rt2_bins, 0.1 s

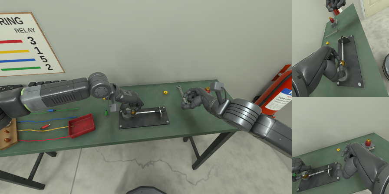R 451 -139 1007, 26 72 -64, 94 -34 0, 15, tips 17 26 106, 17 68 108, 6 44 74, -10 40 66, -22 39 60. L 448 76 923, -1 0 -100, -48 88 0, 8, tips 18 -31 106, 18 -63 107, 7 -45 63, -10 -43 56, -22 -42 51. Head 2 45. Camera 86 2 1405, 69 2 -72, 3 -100 0

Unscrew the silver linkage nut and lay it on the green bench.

0 128 128 128 128 128 128 215 128 128 128 128 128 128 128 128 128 128 128 128 128 128 128 128 127 128 128 129 98 233 127 128 127 128 128 128 128 128 132 128 128 131 128 130 130 128 128
